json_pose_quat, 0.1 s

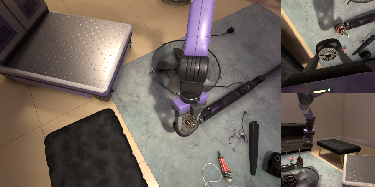R 776 -338 274, 21 -26 -94, 78 63 0, 71. Camera 642 -551 872, -12 43 -89, 97 24 -1
{"arm": {"position": [0.776, -0.338, 0.274], "rotation": [0.156, 0.423, 0.890, -0.074], "gripper": 0.071}}

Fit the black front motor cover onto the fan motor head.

{"arm": {"position": [0.779, -0.335, 0.274], "gripper": 0.061}}
